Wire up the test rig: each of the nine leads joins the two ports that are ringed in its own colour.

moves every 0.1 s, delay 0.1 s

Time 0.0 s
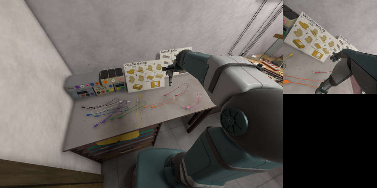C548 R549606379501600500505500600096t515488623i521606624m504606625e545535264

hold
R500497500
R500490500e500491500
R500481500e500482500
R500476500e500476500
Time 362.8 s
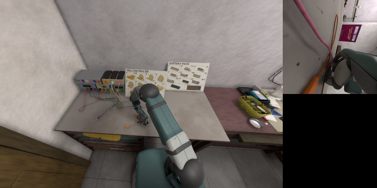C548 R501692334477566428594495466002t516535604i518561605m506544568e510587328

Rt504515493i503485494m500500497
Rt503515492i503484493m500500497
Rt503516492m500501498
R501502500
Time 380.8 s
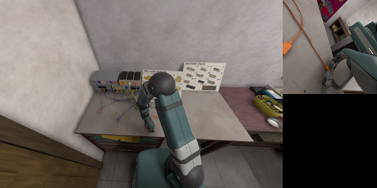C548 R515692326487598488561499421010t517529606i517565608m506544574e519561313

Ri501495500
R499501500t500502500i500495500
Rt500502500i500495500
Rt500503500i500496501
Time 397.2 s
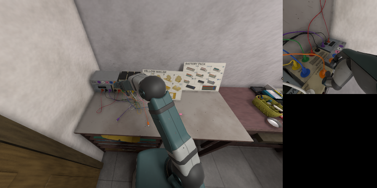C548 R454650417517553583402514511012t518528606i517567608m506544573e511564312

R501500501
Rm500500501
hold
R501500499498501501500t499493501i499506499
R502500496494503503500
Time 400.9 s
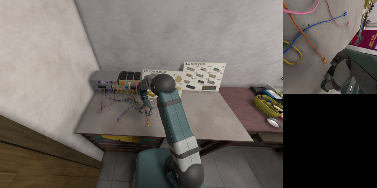C548 R508676346459565436591530472022t517521606i517573607m506544574e523570323

R517515486493517478500
R512511490495512484500
R507506494497506491500
R503502498498503496500
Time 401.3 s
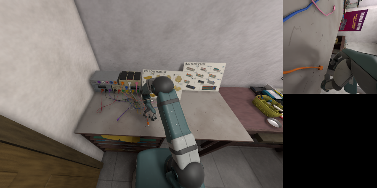C548 R515682341464570438586499449022t517521606i517573607m506544574e525577328

hold
R499500500500500500500
hold
R498502498500499500500
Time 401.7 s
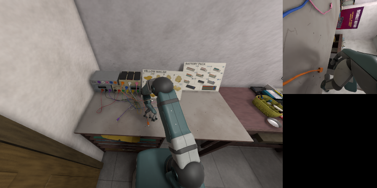C548 R516682340465570438584495447022t517521606i517573607m506544574e525578328

R495504494500498500500
R493509492500497500500
R492515491501497500500
R493518493500497500500
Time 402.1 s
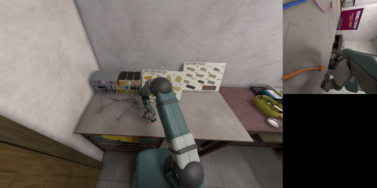C548 R514684338467571437586495449022t517521606i517573607m506544574e523578328

R497517497
R500512499t500505500i500495500
R501507500
R500503499
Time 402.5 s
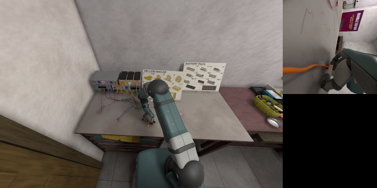C548 R513691337468570436587495451021t517522606i517572607m506544574e520583330

Ri501495500
Ri500495500
Rt501497500i501495500
R501501499i501495500
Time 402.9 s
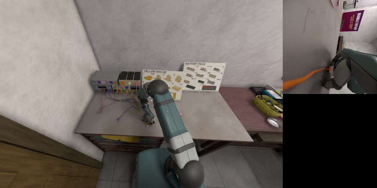C548 R513692337468571437587495451014t516526606i518565608m506544574e520583330

Ri501495500
R500501499t501498501
Ri500495500
Ri500495500
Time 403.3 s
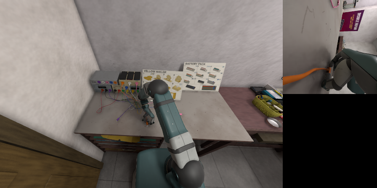C548 R513692336468570437587495451014t516524606i518561608m506544574e520583330

Ri500495500
Ri501495500
Ri500495500
R499500500i500495500
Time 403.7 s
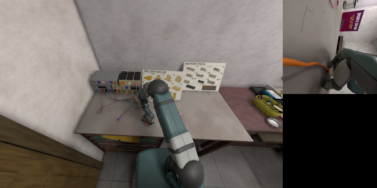C548 R513691336468571437587495451012t516523606i518557608m506544574e520583330

R499499500i500497500
Rt500503500i500499499m500500499
R500500500t500505499i501497497m500500497
R501501500t500504499i500498498
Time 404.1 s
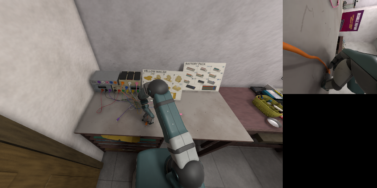C548 R513691336469571437587495451011t517523606i519554608m506544574e520582329

R500502500i500497498m500500497
R500502500m500500497
Rt500502500i501496499m500500497
Ri501495498m500500497
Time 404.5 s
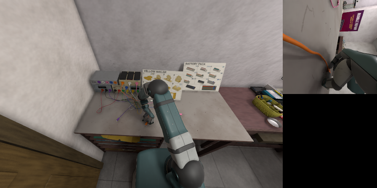C548 R513691336469571437587495451008t517526606i519554607m507544570e520583330

Rt501503499m500500497
R500500500i501494497m500500497
Rm500500497
Rt500503499m500500497
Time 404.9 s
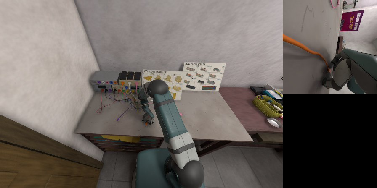C548 R513691336469571437587495451007t517527606i519555608m507544567e520582330

hold
R500500500
Rm500501499
hold
hold
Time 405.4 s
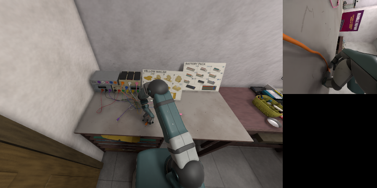C548 R513691336469571437587495451007t517528607i519555609m507545563e520582329

hold
Rt500501499i501496498
R501501500t500500499i500499500
R501502500t500498500i500502500
Rt499495501i499505500
Rt499492501i498514499m500499503
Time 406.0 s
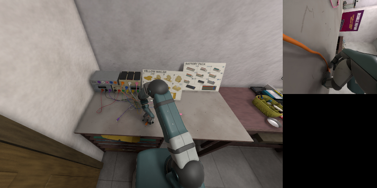C548 R513691336468571437587495451009t517527606i519556608m507545563e520582330

Rt499492501i498515499m500499507
Rm500498507
Rt501496500i500502500m500499507
Ri500498501
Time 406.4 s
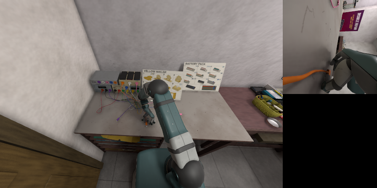C548 R513691336468571437587495451022t515520607i517570607m507543570e520583330

Rt502498500m500501503
Ri500498500
Rt503500500
hold
Rt504500500
Rt503501500
hold
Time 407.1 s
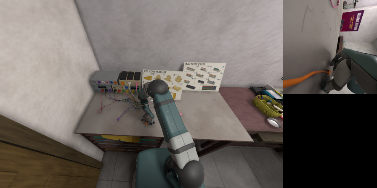C548 R513691336468571437587495451021t516520606i517567608m507544574e520582330

R500501500500500500500t503501500
hold
hold
hold
Rt502501501
hold
hold
hold
Rt502499501
hold
hold
hold
hold
hold
hold
hold
Rt502498501
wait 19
R500500500
hold
R497500497500499500500t502499500
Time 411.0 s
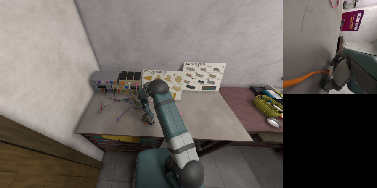C548 R513691336468571437587495451020t517520607i517567608m507544574e520582330

R492501492500497500500
R491502491500496500500t500505500i500495500
R494503494i501495500
Ri501495500
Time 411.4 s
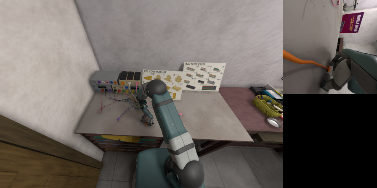C548 R511691334470571436589496454017t517523606i517565608m507544574e518581328

R500502499t501504501i501495500
R500502498i500495500
Rt501504500i500495500
Rt501504500i500495500
